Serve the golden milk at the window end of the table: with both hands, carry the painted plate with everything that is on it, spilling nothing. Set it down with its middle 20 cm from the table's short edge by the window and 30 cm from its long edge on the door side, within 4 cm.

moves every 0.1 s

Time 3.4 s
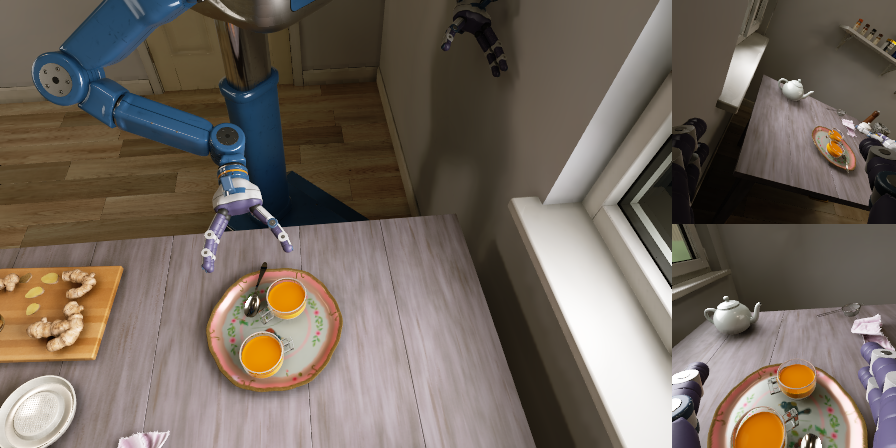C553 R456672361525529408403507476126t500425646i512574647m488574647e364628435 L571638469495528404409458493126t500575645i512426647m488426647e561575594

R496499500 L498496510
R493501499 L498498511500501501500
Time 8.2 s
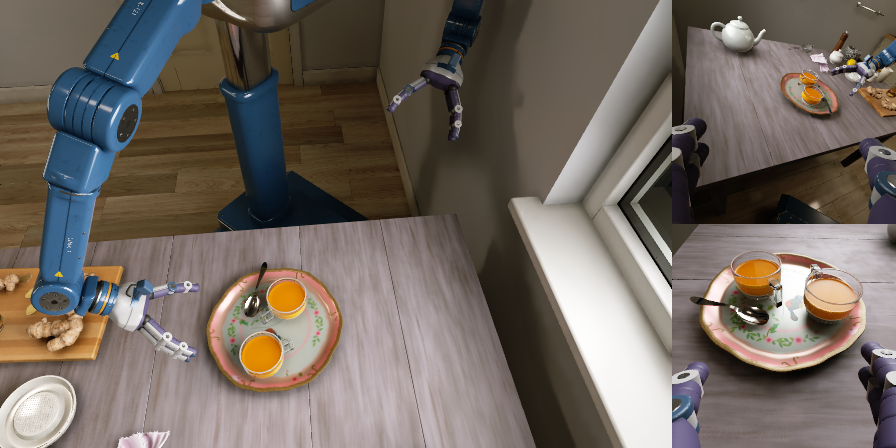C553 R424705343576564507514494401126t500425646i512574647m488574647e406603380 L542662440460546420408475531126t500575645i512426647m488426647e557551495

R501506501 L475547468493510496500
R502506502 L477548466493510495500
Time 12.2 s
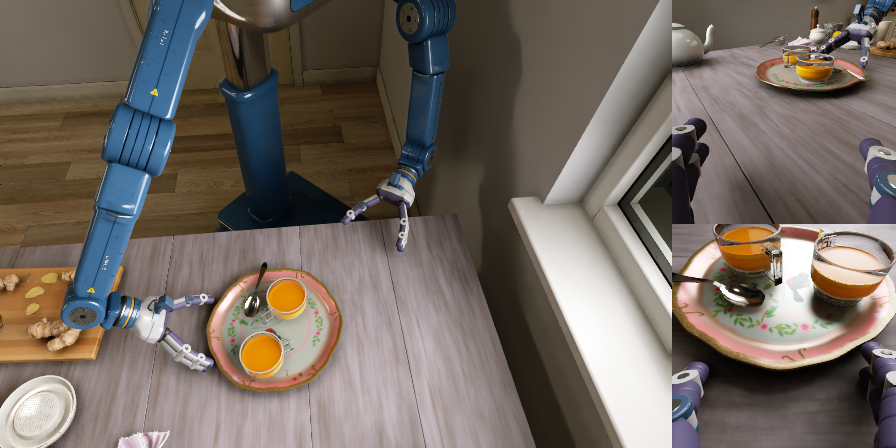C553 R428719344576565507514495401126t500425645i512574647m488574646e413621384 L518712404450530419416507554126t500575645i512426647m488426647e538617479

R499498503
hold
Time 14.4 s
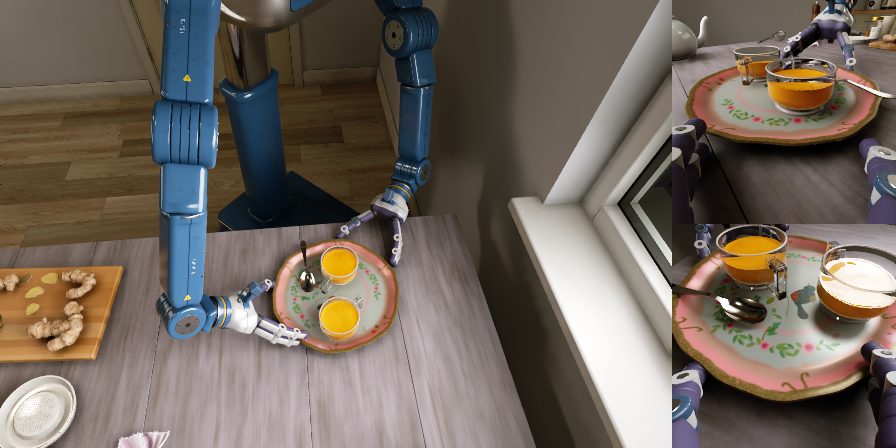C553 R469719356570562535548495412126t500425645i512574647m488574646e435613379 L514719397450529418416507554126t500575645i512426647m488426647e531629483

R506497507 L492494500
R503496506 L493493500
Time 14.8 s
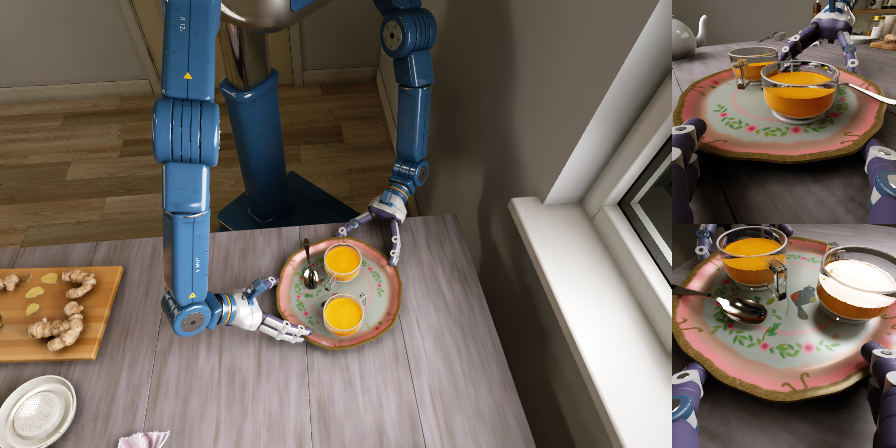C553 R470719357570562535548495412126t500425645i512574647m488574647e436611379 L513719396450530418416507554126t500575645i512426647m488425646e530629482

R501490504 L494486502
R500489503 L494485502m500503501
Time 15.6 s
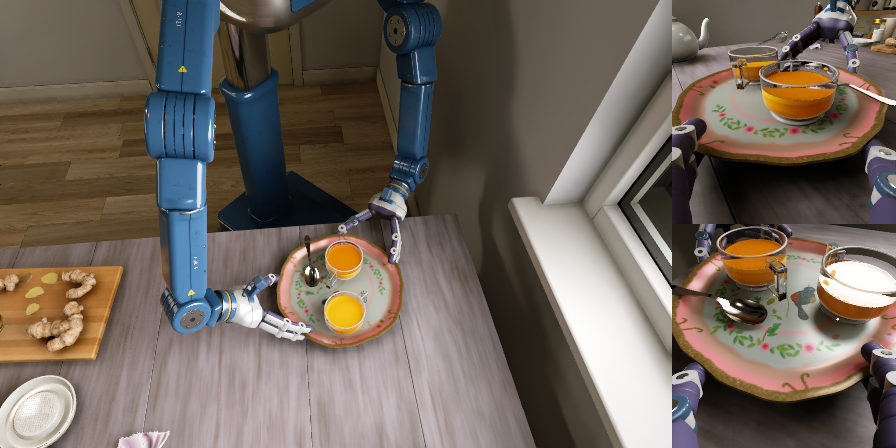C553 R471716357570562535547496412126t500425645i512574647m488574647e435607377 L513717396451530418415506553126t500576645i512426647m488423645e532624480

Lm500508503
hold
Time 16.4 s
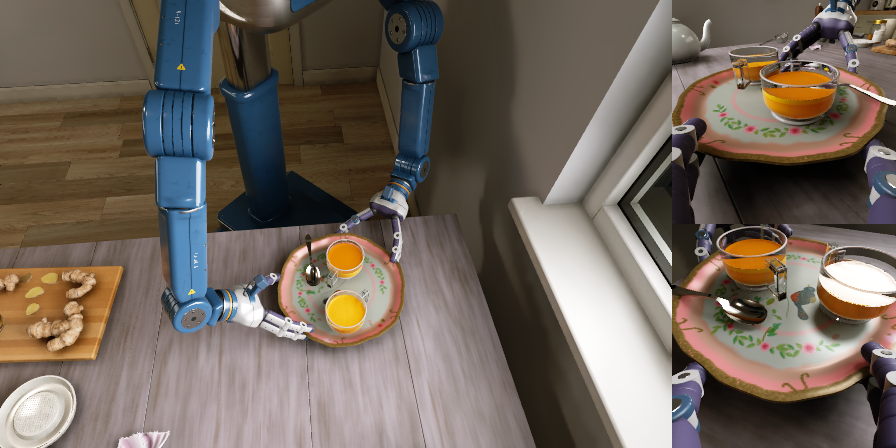C553 R472714357570562535548496412126t500425646i512574647m488574647e435606377 L514715396451530418415506553126t500576645i512426647m488424646e532623479

R513480499 L508477497
R518476496498499500500 L512472495500501499500
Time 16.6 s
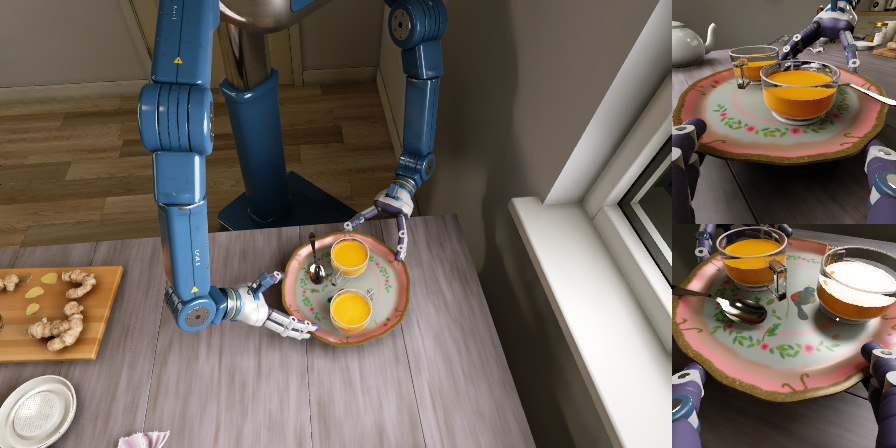C553 R475711356570562535548496412126t500425646i512574647m488574646e436603376 L517712395451530418415506553126t500576645i512426647m488425646e534620478

R522471493 L516467493t500497501m500511504
R526468490m500496502 L519464489501502498500
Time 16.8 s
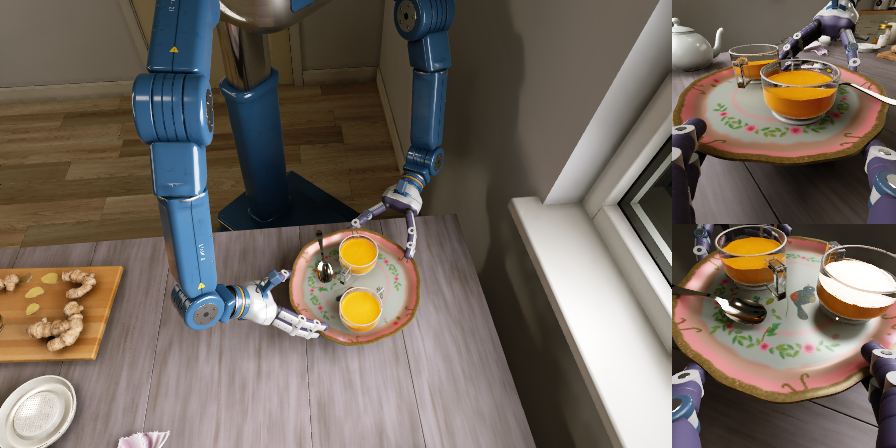C553 R480706354569563535548496412126t500425646i512574647m488573646e436598375 L522706393452532418415506552126t500576645i512426647m488425646e536614476

R528466487499498500500 L522463487502502498500m500511503
R530465484 L523462484502501497500
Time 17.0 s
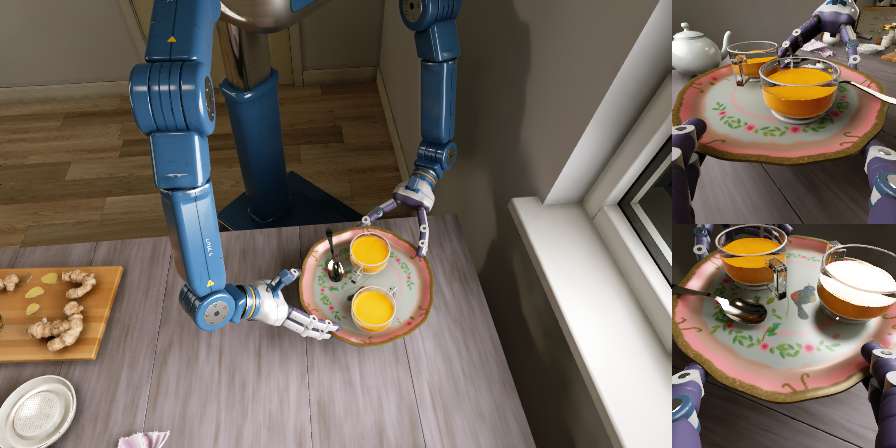C553 R484701352569563535548496412126t500425646i512574647m488574646e437593375 L526702391452534419415506553126t500575645i512426647m488425646e538608475

R530466482 L523463483502501497500
R530467481498499500500 L522464481503502497500m500511503
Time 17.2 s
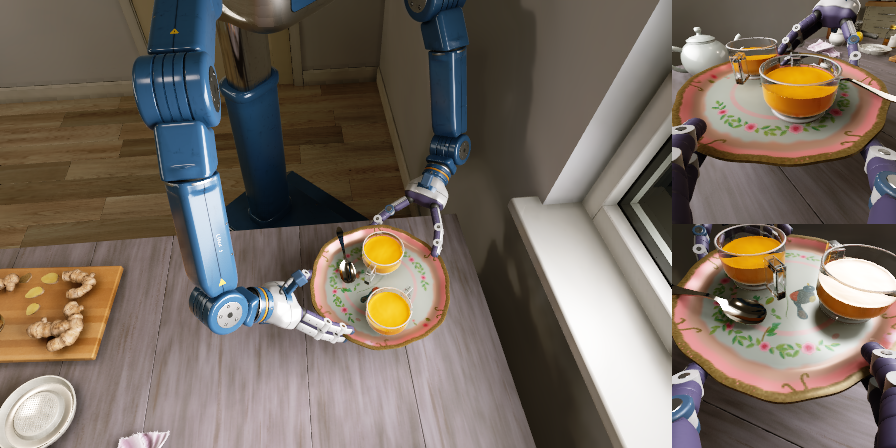C553 R492694347569564536549496413126t500425646i512574647m488574647e440590375 L534694386454538420415506552126t500575646i512426647m488426646e539602474

R528469481498499500500 L520466481503502498500m500511504
R525471482 L517468481502501498500
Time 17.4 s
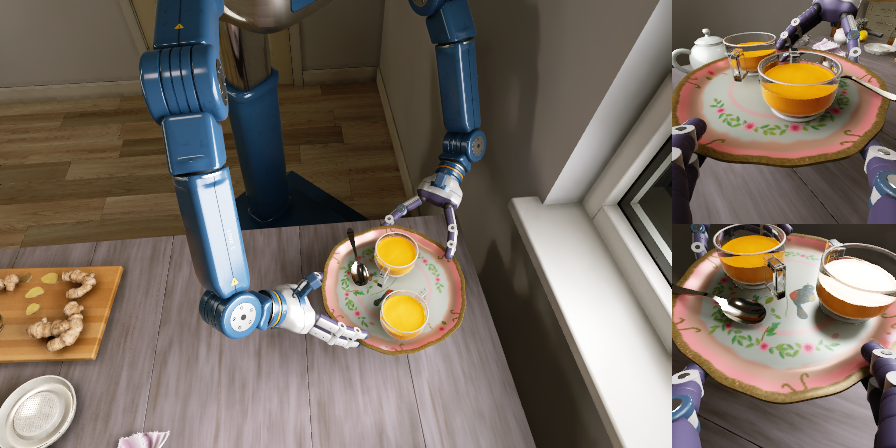C553 R498689342568564536549496413126t500424645i512574647m488574647e442588375 L539689382454541421415505552126t500575646i512426647m488426646e540599473

R521474484499499500500 L513471483501501498500
R516479486m500496502 L508475487
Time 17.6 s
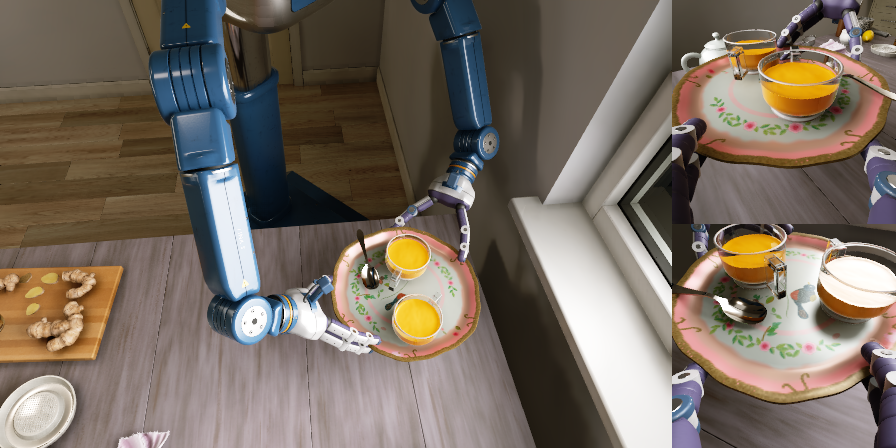C553 R503684338567565536550496413126t500425646i512574647m488574646e445588375 L544685377455543422415506552126t500575646i512426647m488426646e540598473

R511483490m500496502 L503480492500502499500
R506487496 L497487498
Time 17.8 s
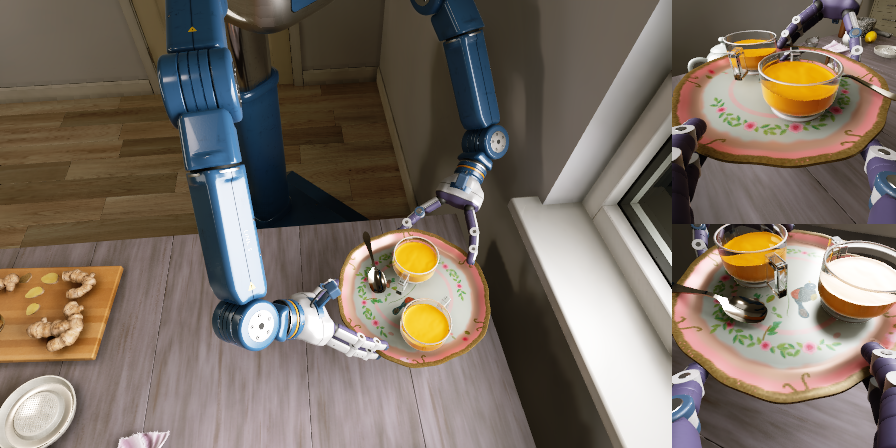C553 R505683335567565536550497413126t500425646i512574647m488575646e447589376 L547682374455543422415506552126t500575646i512426647m488426647e541599474

R503489500 L493490503
Rt500501500m500494502 L490492507
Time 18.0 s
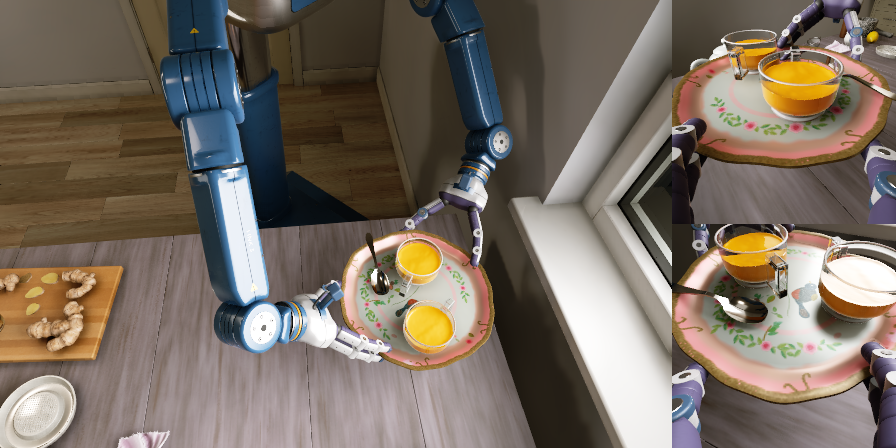C553 R506682334567565536550497413126t500425646i512574647m488576646e447590376 L547682373455543422415506552126t500575646i512426647m488427647e541600474

hold
hold
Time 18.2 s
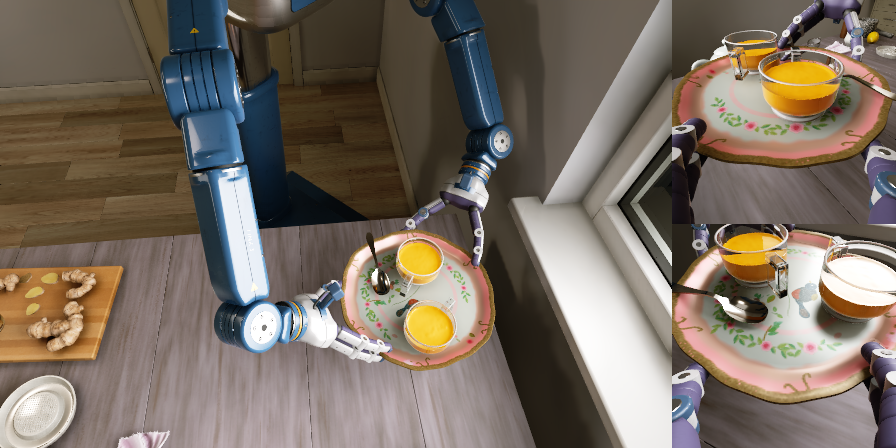C553 R506682334568564536549497413126t500426646i512574647m488575646e448590376 L547681373455543422415506552126t500575645i512426647m488427647e541600474

Rm500493503
Lm500509503
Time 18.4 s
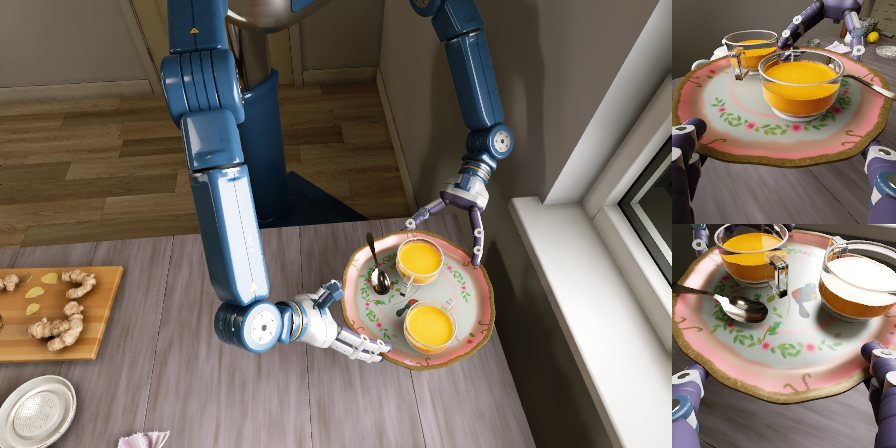C553 R506682334568564536549497413126t500426646i512574647m488576646e448590376 L548681373455543422415506552126t500575645i512426647m488427647e541600474

hold
Rm500492503
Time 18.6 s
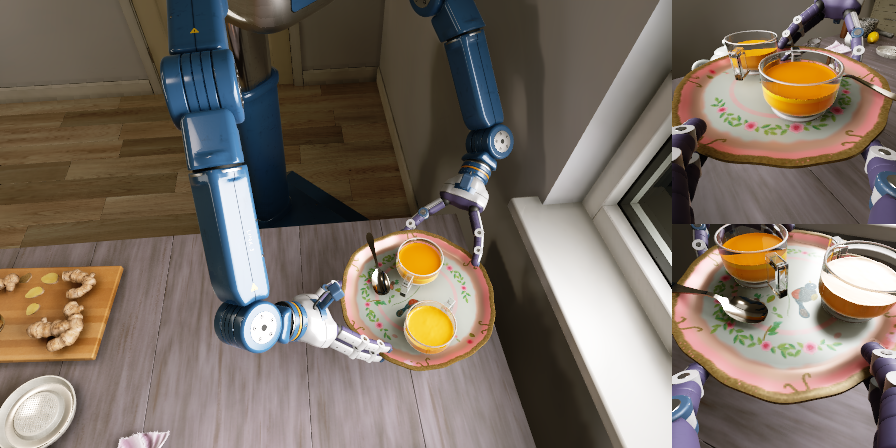C553 R506682334568564536549496413126t500426646i512574647m488576646e448590376 L548681373455543422415506552126t500575645i512426647m488427647e541600474

Rt500499500
Lm500508503
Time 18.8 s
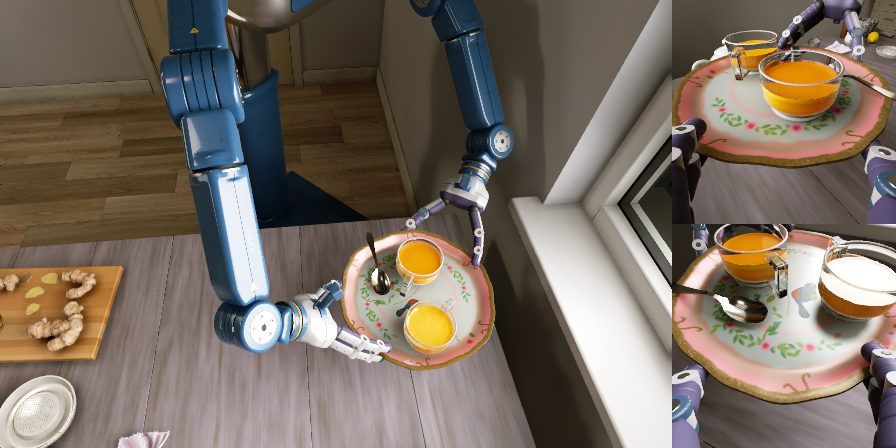C553 R506682334568564536549496413126t500425645i512574647m488575646e448590376 L548681373455543422415507552126t500575645i512426647m488427647e541600474

R498497505m500492503 L487498510
R498502506m500492503e511533505 L487503510e499535507
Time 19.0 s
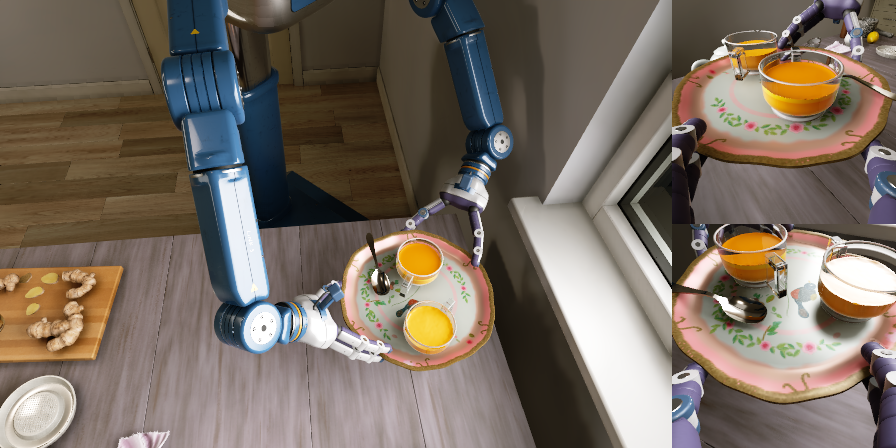C553 R506682334568565536549496413126t500424645i512574647m488574647e448590376 L547682373455543422415506552126t500575645i512426647m488427647e541600474

R498509506t500501500e510539505 L488510510e499542507
R498516506e510545506 L489515508e499549507
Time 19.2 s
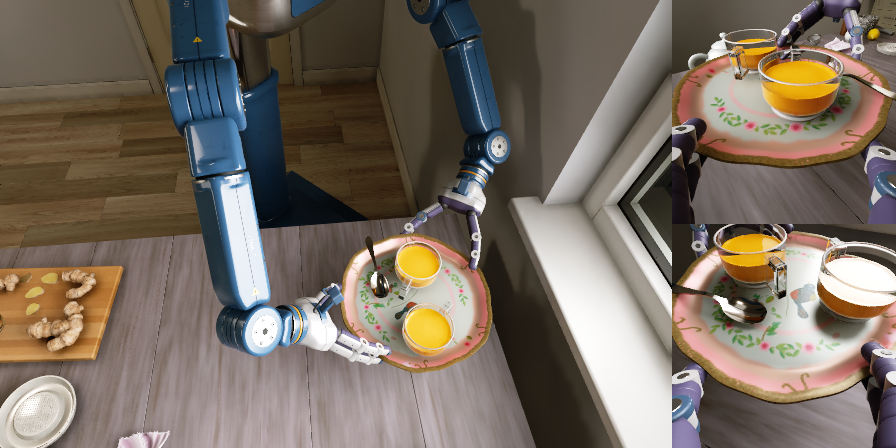C553 R506686334568565536549496413126t500424645i512574647m488574647e448593376 L547686373455543422415506552126t500575646i512426647m488427647e541604474

R498520505e510551506 L489518508m500508503e498554508
R498520506e510551507 L488519508e497554509
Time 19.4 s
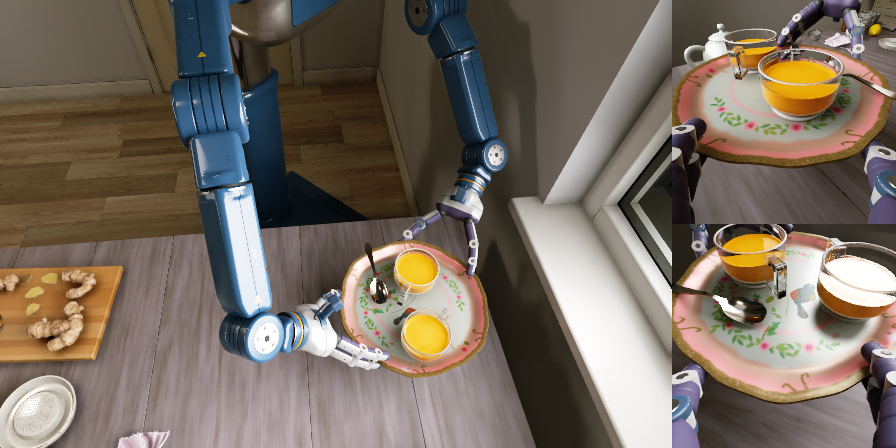C553 R506690334568565536549496413126t500424645i512574647m488574647e448599376 L547691373455544422415506552126t500575646i512426647m488427647e540610475

R498517506m500492502e510548506 L489514508e498550508
R498515506e509546506 L489513509e498547507
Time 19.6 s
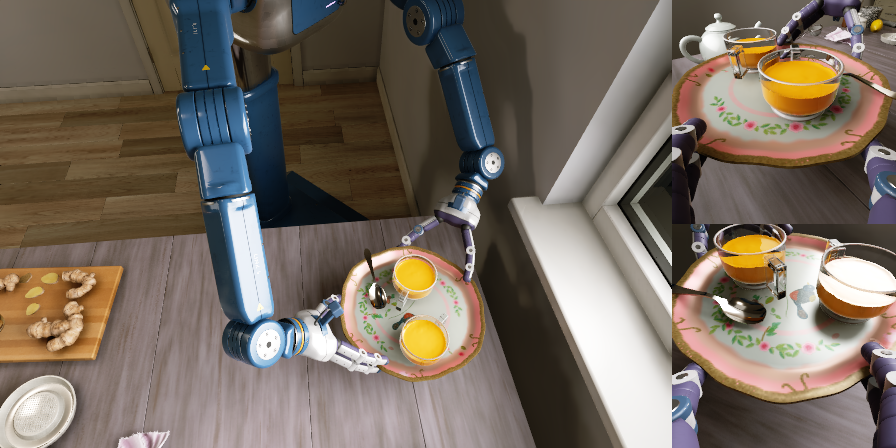C553 R506697334568565536549496413126t500424645i512574647m488573647e448604376 L547697373455544422415505552126t500575646i512426647m488426647e540615475

R498514506e509545506 L489510508e498544507
R498513506t500502501e509543505 L489509507t500499500e498543506
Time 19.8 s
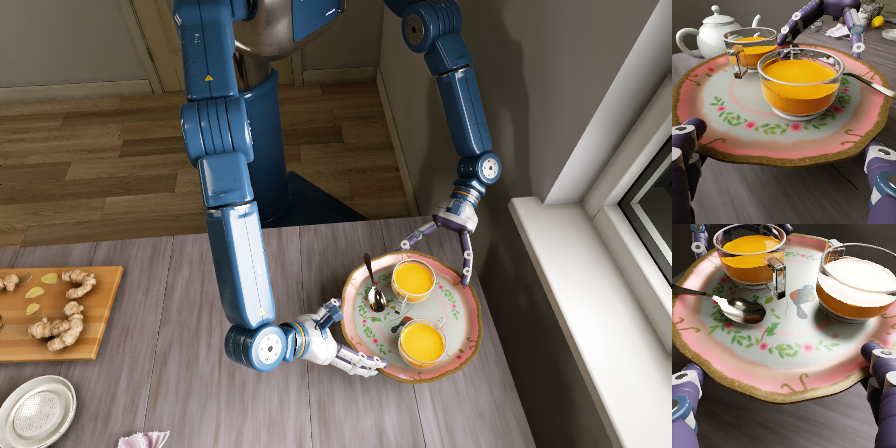C553 R506701334568565536549496413126t500424645i512574647m488573647e448609376 L547701373455544422415505552126t500575646i512426647m488426647e540620475

R498515506m500494502e509545506 L490511507e498546507
R498516506e509546506 L490511507e498547507
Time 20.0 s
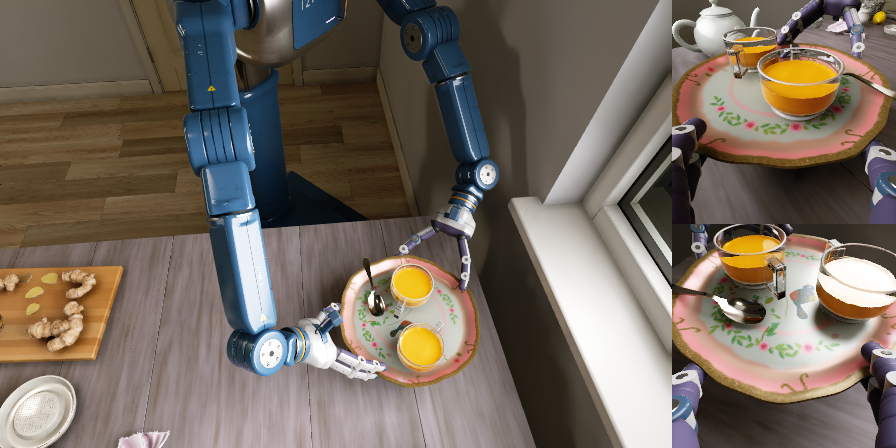C553 R506705334568565536549496413126t500424645i512574647m488573647e448613376 L547706373455544422415505552126t500575645i512426647m488426647e540624475

R499513506t500503501m500495502e509543506 L490509507m500507503e498543507
R498512506e508541505 L490508508t500499501e498541506
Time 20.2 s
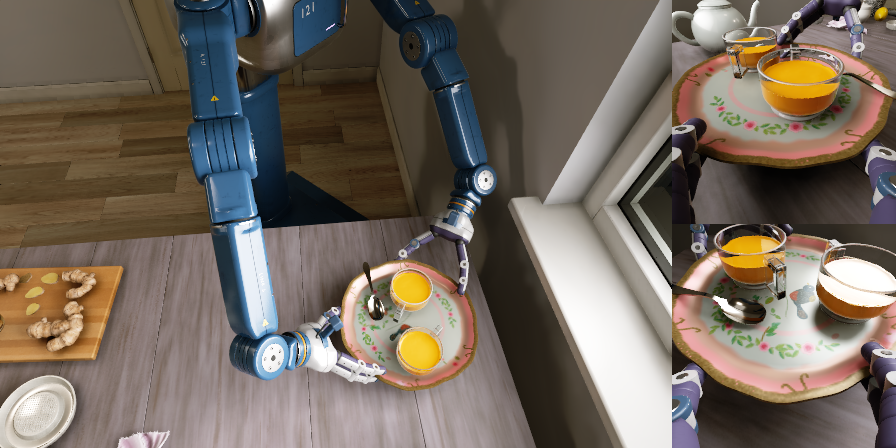C553 R506709334568565536549496413126t500424645i512574647m488573646e448618377 L547710373455544422415505552126t500575645i512426647m488426647e540629475

R498512506e508541505 L490508508e498541506
R498514506m500494503e508543505 L490509507e498543506
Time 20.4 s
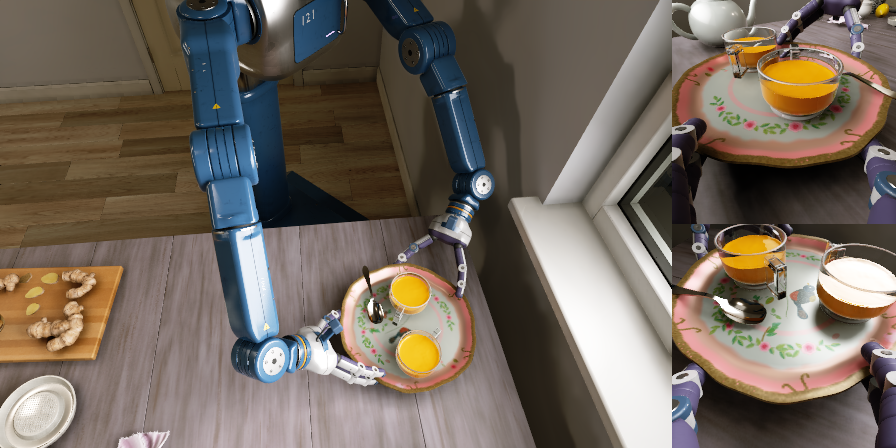C553 R506713334568565536549496413126t500425645i512574647m488574646e448622376 L547714374455544422415505552126t500575646i512426647m488426647e540633475

R498514506e508543505 L490509507e498543506
R498512506t500502501m500494503e508540505 L490507507e498539506
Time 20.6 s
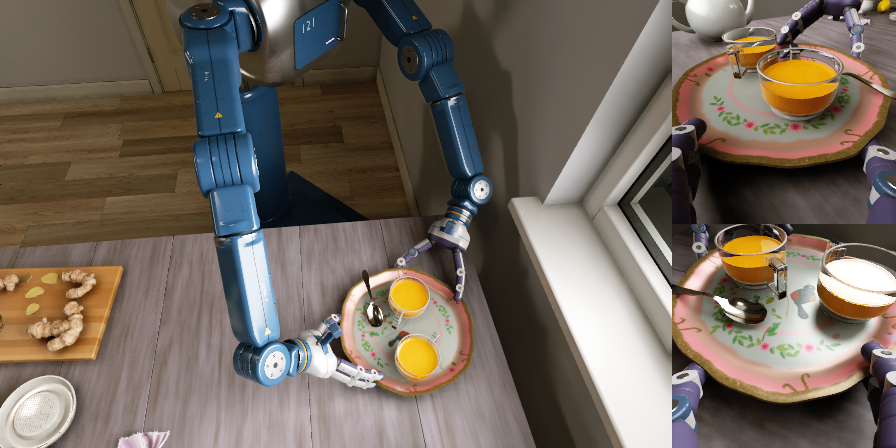C553 R506718334568565536549496413126t500425645i512574647m488574647e448626376 L547718374455544422415505552126t500575646i512426647m488426647e540637475

R498506506e508533504 L490502507m500508502e499531504
Re507526503 Le500525503
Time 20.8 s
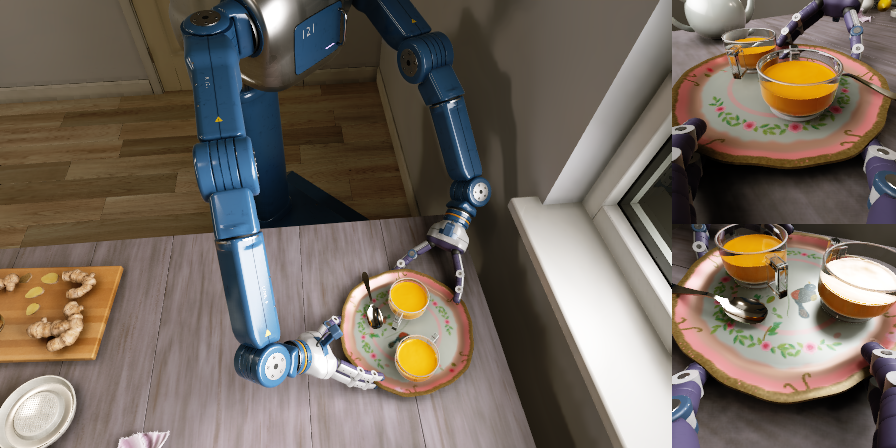C553 R506719334568564535550495413126t500426646i512574647m488575646e448628376 L547719374455543422415506552126t500574646i512426647m488426647e541639475

R498498505
Rm500492503
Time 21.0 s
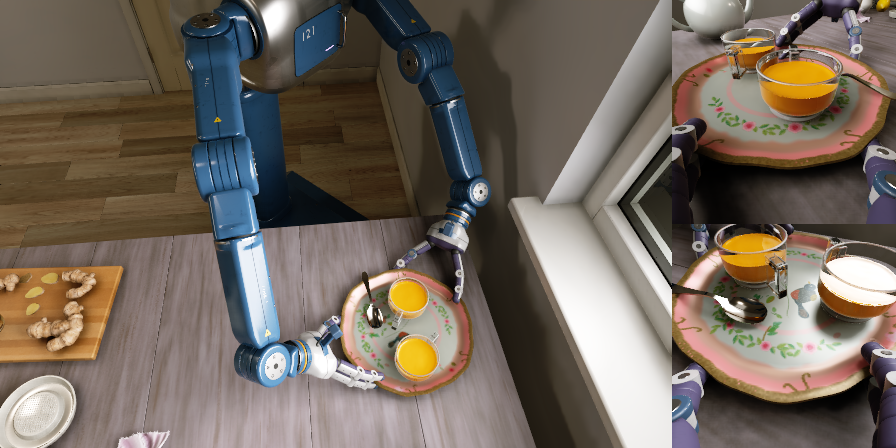C553 R506719334568564535550495413126t500426646i512574647m488575646e448628376 L547719374455543422415506553126t500574646i512426647m488426646e541639474

R498497504 L491495506
Rm500492503 Lt500500499
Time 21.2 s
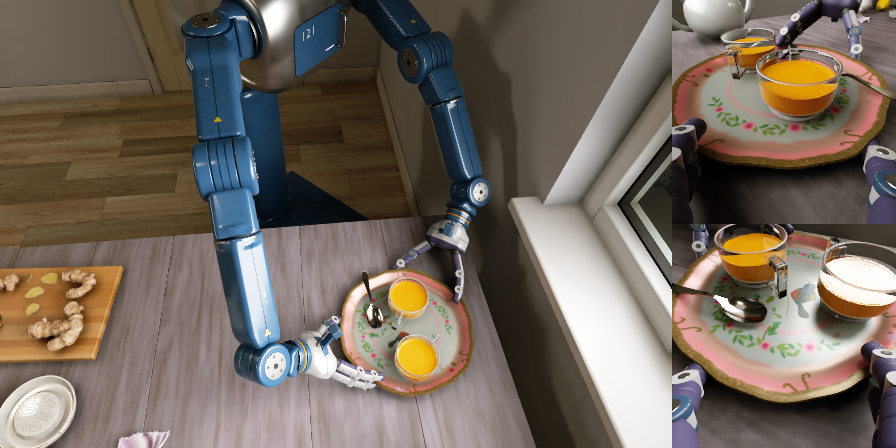C553 R506719334568564535550495413126t500425646i512574647m488575647e448628376 L547719374455543422415506553126t500575646i512426647m488426646e541639474

hold
Rt500501501
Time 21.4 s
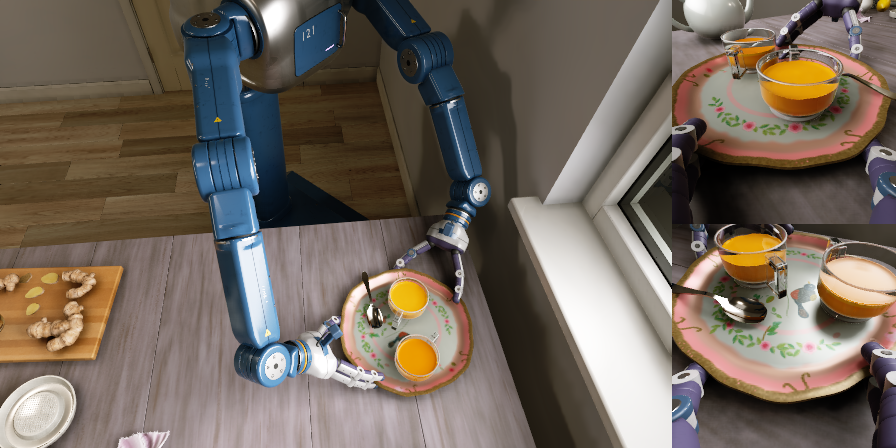C553 R506719334568564535550495413126t500425646i512574647m488575647e448628376 L547719374455543422415506553126t500575645i512426647m488426646e541639474

Rm500492503
R497497504 L492495507t500500501
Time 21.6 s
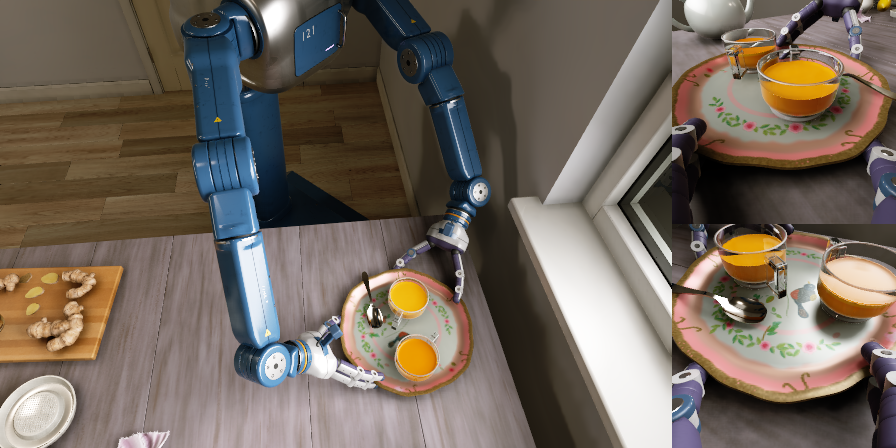C553 R506719334568564535550495413126t500425646i512574647m488575647e448628376 L547719374455543422415506552126t500575645i512426647m488427646e541639474

R495497502m500491502 L493495509m500507503
R492497501t500501500 L495494512
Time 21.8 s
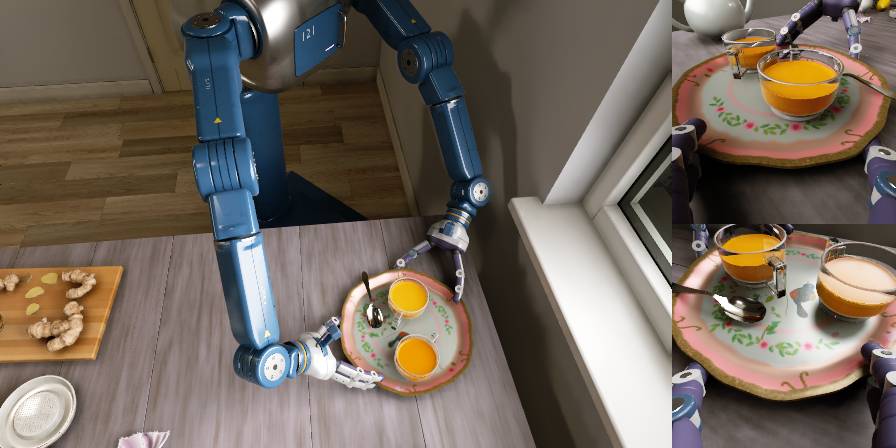C553 R506719334568564536550495414126t500425646i512574647m488573647e448628376 L547719374455543422415506553126t500575645i512426647m488427647e541639474

R490496500 L497494513
R488496500 L499494514
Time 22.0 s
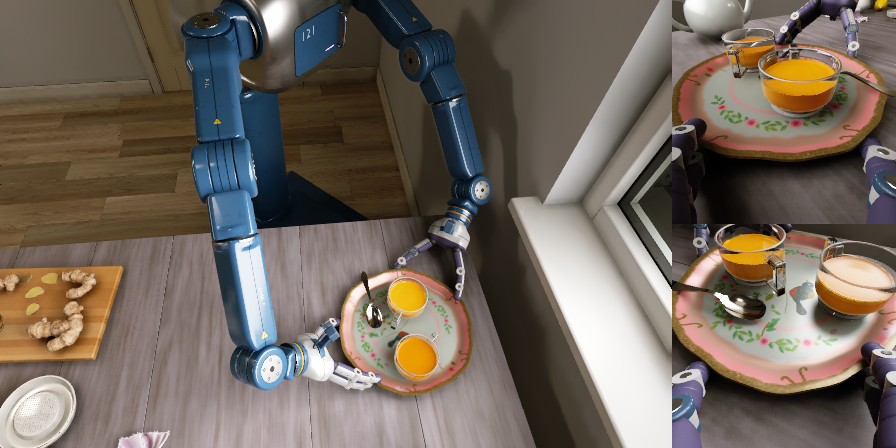C553 R504719333568564536550495414126t500426646i512574647m488569648e447629376 L548719375454543422416506553126t500575646i512426647m488429648e541637475

R488496500t500499500m500498501 L499494513m500503501
R487495499m500501500 L501493514
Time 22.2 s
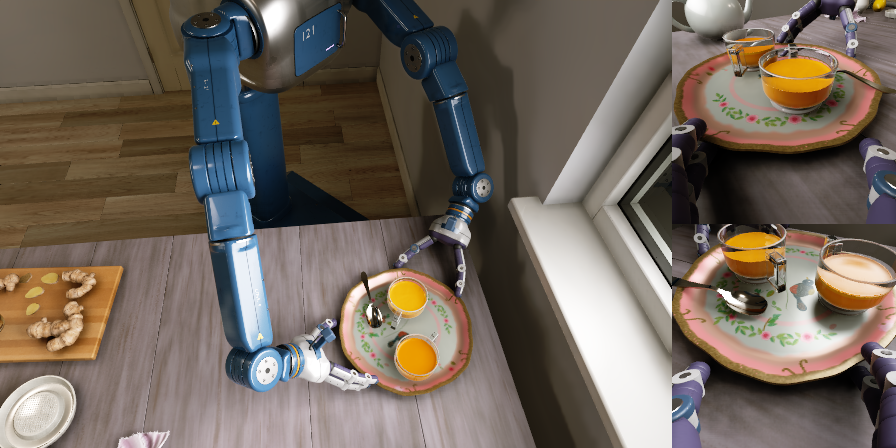C553 R502718332568564536550495414126t500425646i512574647m488567648e446630376 L549719377454543422416506553126t500575646i512426647m488432649e542636475

R486494497t500499500m500503500 L502493515m500498500
R482489497m500505499 L503489518m500495498
